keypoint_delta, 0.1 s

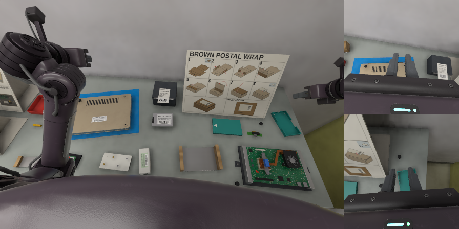R 539 476 385, -3 87 50, 100 1 6, 26. L -288 309 405, -1 62 78, 100 0 1, 14. Base. Camera 641, 0 85 52, 100 0 0

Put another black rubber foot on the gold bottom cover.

R519512505483500491481500505 L500500500499500500499500500 B500500500
